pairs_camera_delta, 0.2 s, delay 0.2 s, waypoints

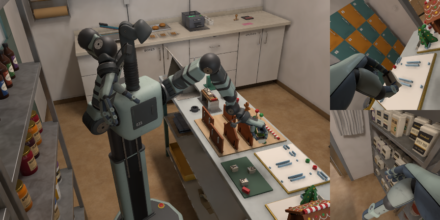R -110 2 815, 65 75 14, -56 59 -58, 81, tips 13 -10 103, 18 89 104, 3 90 105, -11 90 102. L 471 136 1420, 34 90 28, -87 19 46, 18, tips 12 -18 104, 12 -59 105, 6 -37 53, -8 -35 47. Base. Camera 1048, -6 -85 -53

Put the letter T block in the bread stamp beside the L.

R: position x=+0 y=-1 z=+0 rotation rx=-0.1 ry=+0.0 rz=-0.1 | L: position x=+8 y=-50 z=+29 rotation rx=-4.5 ry=-12.7 rz=-11.4 grip=-15 thumb thumb_x=+1 thumb_y=-16 thumb_z=-4 index index_x=+2 index_y=+16 index_z=-4 middle middle_x=+0 middle_y=+0 middle_z=+0 ring ring_x=+0 ring_y=+1 ring_z=+1 | base forward=+0 left=+0 turn_left=+0.0
